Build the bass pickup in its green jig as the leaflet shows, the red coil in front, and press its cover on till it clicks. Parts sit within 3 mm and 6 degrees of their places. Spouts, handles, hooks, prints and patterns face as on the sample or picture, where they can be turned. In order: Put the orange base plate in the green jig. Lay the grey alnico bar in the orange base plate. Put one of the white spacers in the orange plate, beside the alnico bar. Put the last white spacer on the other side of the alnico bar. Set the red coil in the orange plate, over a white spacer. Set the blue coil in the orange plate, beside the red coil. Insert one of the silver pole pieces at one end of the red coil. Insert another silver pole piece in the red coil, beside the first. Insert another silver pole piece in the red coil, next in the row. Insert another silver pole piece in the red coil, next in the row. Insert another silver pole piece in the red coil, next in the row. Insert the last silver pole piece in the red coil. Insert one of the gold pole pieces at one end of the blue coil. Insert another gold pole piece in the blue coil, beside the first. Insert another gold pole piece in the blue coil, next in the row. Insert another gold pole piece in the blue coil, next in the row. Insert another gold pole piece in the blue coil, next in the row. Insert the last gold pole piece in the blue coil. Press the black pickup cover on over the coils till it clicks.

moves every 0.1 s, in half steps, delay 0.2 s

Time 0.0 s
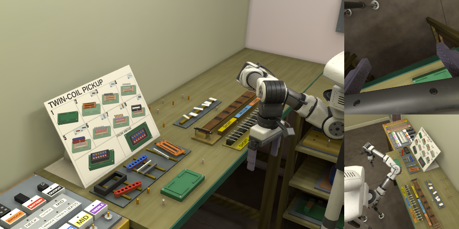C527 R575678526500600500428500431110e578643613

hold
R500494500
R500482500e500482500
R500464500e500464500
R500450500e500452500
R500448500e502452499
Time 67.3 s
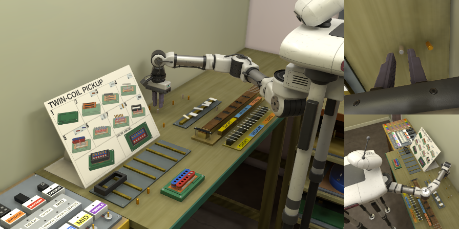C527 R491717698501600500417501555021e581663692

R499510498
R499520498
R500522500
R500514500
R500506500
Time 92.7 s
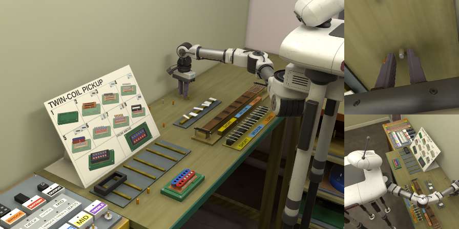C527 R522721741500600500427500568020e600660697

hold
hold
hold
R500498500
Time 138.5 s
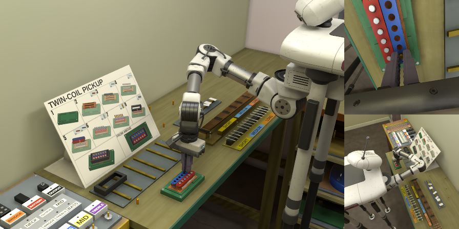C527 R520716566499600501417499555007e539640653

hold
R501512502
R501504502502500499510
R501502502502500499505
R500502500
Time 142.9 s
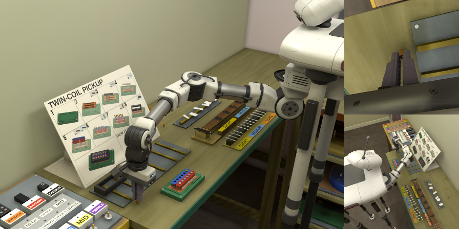C527 R479721532500600501417500555006e524652609

R505446505
R516430514
R540432535
R563448552499500498500
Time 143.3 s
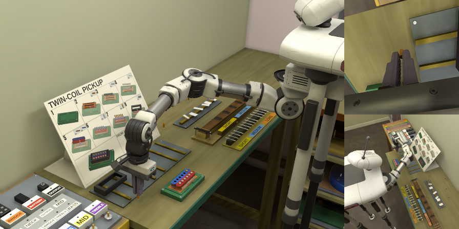C527 R480713532500600501417499555006e524649610

R577470565
R582486569
R585496571
R585502571
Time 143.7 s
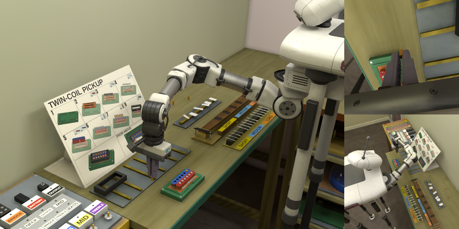C527 R493704543500600500416500555006e528641624

R581506565
R574512561
R560518548
R545524538
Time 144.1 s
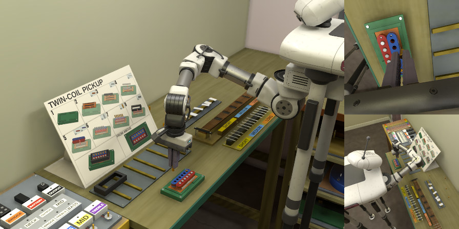C527 R510704557500600500417500555006e534637641

R526526520
R508522508
R500514500
R499508498
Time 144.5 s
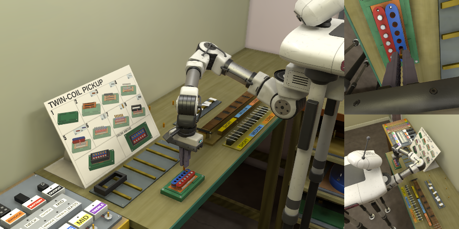C527 R518709564500600500417500555006e539637650

hold
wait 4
R500502500
R502504499
R502508499502500499500
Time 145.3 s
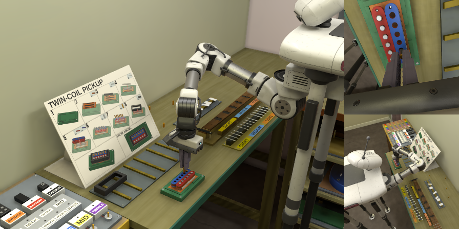C527 R518710563501600500417500555006e538638650

R502512499
R500512500
R500512500
R500516500
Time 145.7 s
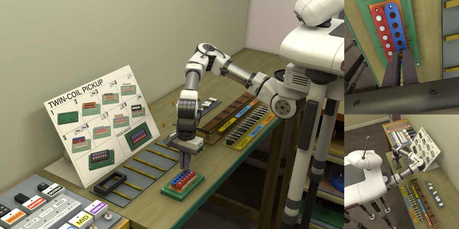C527 R518712563501600501417500555006e538638650

R500518500
R500520500
R500524500
R500526500
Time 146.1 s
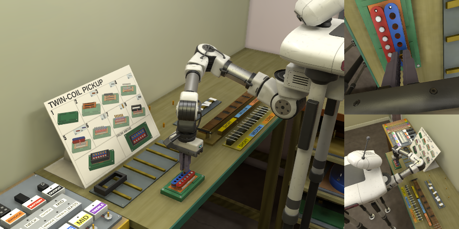C527 R518713563500600501417500555006e538639649

R500526500
R500526500
R500528500
R500524500
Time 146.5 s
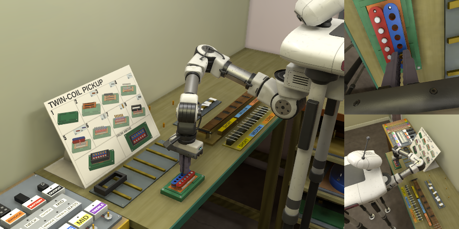C527 R518715563500600501416500555006e537640649

hold
hold
R500510500e499510504
R500502500499500498510e500508506
R500500500499500498506
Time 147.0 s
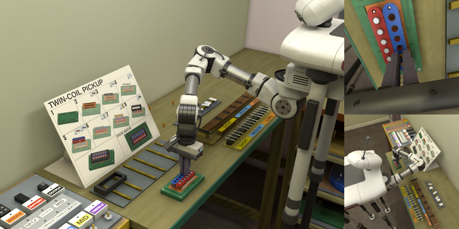C527 R518716563500600501416499555006e537640649

hold
hold
R502498499
R501486502
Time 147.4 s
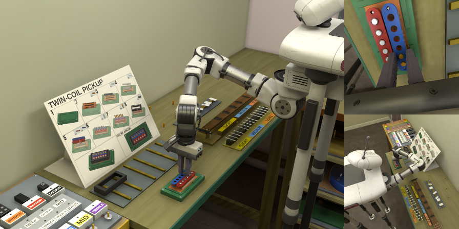C527 R518716563501600501416500555016e537641649

R498474509500498500500
R493468535500494500500
R486468564498490501508
R482478589500486500500
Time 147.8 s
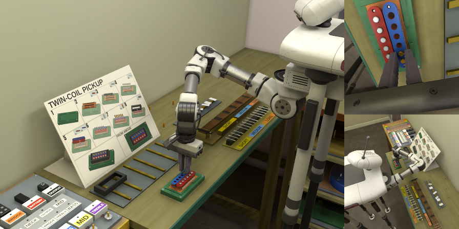C527 R518713564501600501416500555012e538640650

R479488603500484500500
R479498607500484500500
R479500609500486500500
R479500609500486500500
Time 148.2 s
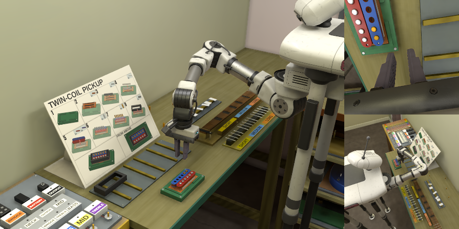C527 R515708580501600501412500547020e547639664

R479500607500486500500
R479500607501484502500
R479502607502484501500
R479500609502484499500
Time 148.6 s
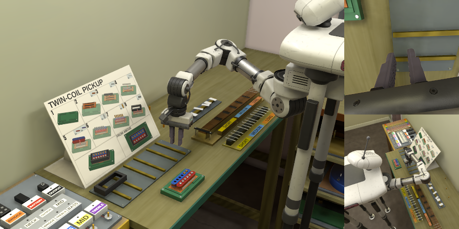C527 R511708603501600500407501537020e561642677

R479500609500486500500
R477500608500486500500
R479500607500484500500
R479502607502484499500
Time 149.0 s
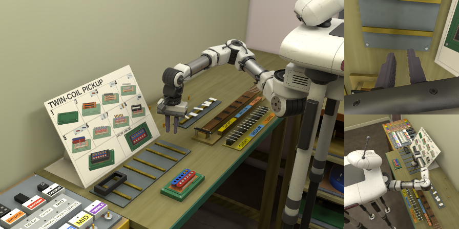C527 R506708625500600500404500527020e573645686

R479504607502486499500
R479508601500486500500
R481516594500486500500
R486528572501488502500
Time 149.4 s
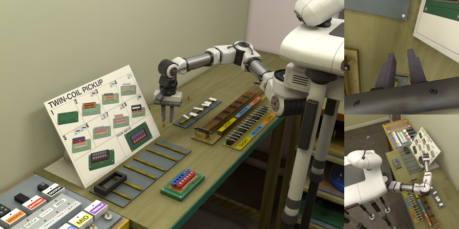C527 R502709648501600500401501516020e581647690

R490536548501492502500
R496534524500494500500
R498526509502496499500
R498514501
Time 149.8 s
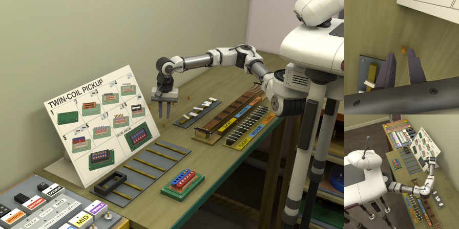C527 R499714663500600499400500508020e584652692

hold
hold
hold
hold
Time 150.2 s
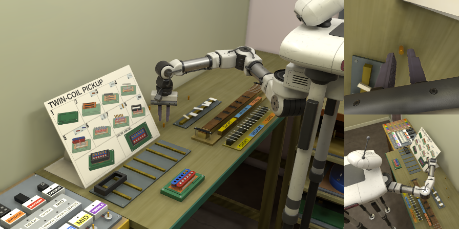C527 R499717664501600500400501506020e584653692

hold
R502498499
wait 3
R500510500
R500520500
R500522500
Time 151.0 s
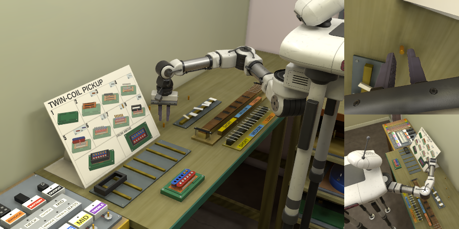C527 R499717664501600500400501506020e584653692

R498514501
R500508500
hold
hold
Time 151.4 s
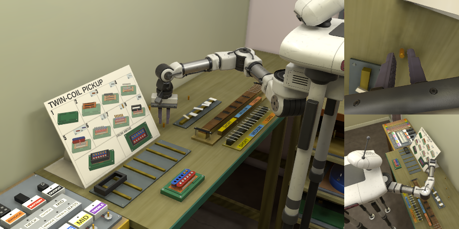C527 R499721664501600500400501506020e584655692

R500500500498500501480
hold
R500500500500500500500
hold
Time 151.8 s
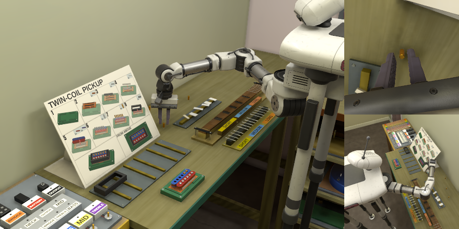C527 R499721664501600500400501506020e584655693

hold
hold
R500496500
R500484500
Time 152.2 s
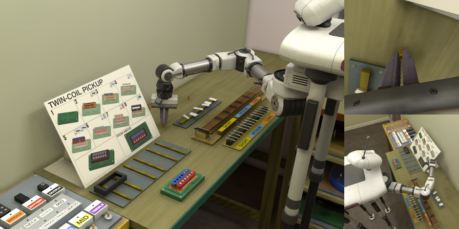C527 R499721664501600500400501506006e584655693

R499466498500502500500
R501440487500506500500
R506424469500510500500
R512432437500514500500
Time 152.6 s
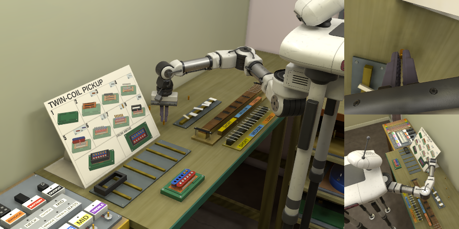C527 R499716664500600500400500507006e584653692

R515454409500514500500
R518476390500514500500
R519490385500516500500
R519498383498516499500
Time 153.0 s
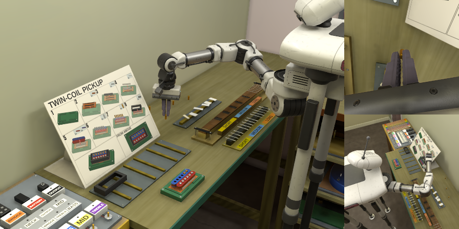C527 R501704650500600500401500516006e583646690

R519500385498516499500
R519502385500514500500
R519502385500514500500
R519500385500516500500
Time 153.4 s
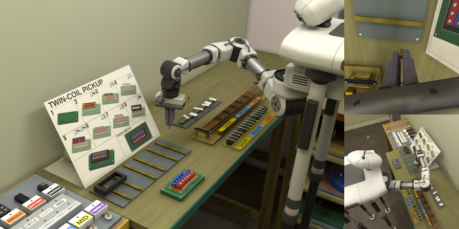C527 R505703625500600500404500527006e574642686

R519500385498516501500
R521500385498516501500
R521500385500514500500
R519498385500514500500e432492431
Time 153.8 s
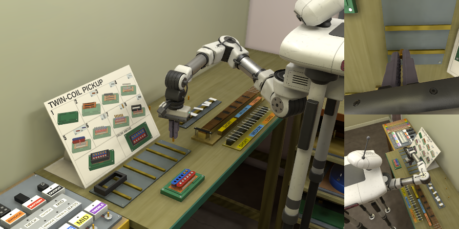C527 R509704602500600500407500538006e562638677

R517500386498516501500
R518502390498516499500
R518506396500514500500
R516514411500512500500
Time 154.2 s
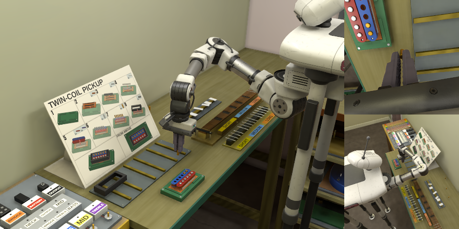C527 R514704575500600500413500549006e545635659

R511522433498510501500
R507526463
R503524487500502500500
R501516498500502500500
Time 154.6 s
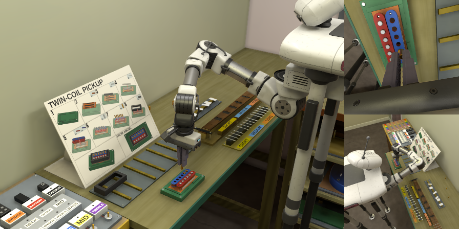C527 R516708561500600500416500555006e538635647

R500508500
hold
hold
hold
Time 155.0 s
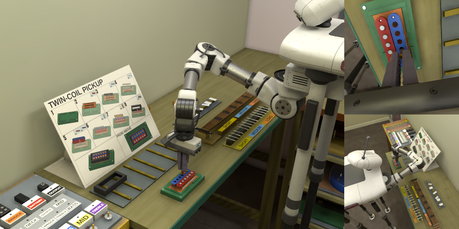C527 R516710560500600500417500556006e537636647

R500502500
R499504498499498498500
R499506498
R499508498
R500512500
R500512500
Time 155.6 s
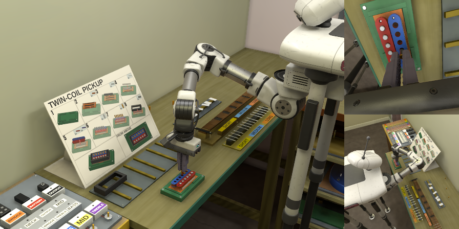C527 R516711560501600500416501555006e537637647

R500512500
R500514500
R500518500
R500520500
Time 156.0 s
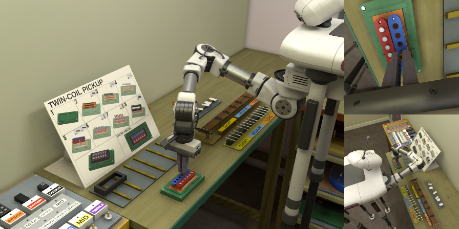C527 R516713560501600500416501555006e536638646

R500522500
R500522500
R500522500
R500520500
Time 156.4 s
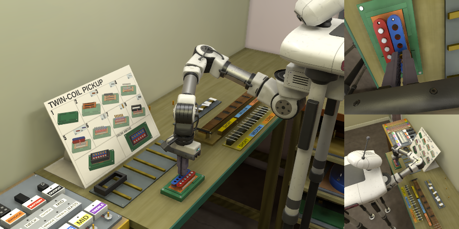C527 R516714560501600500416501555006e536639646

R500520500
R500520500
hold
hold
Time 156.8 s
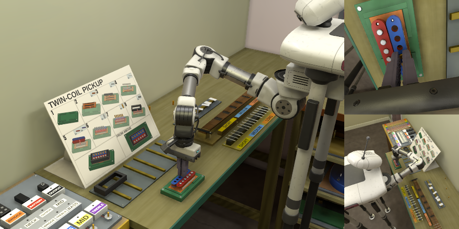C527 R516716560501600500416500555006e535640646

R500510500
R500502500499500498510
R500500500500500500507
R500500500500500500500
hold
R500498500
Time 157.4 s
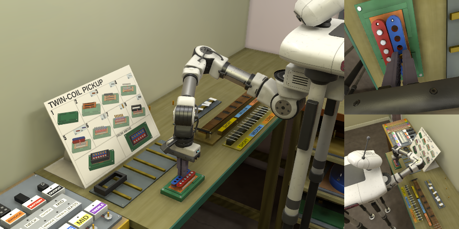C527 R516716560501600500416501555006e536639646

R501484502
R499468511
R499464542
R498470577500500500508
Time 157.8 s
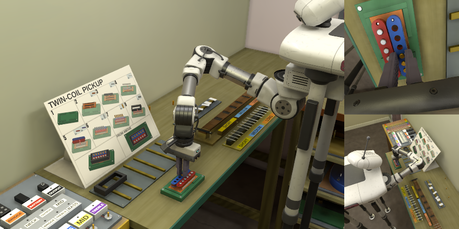C527 R516715560501600500416501555013e536639646

R494482603
R495492613
R494498617
R494500619
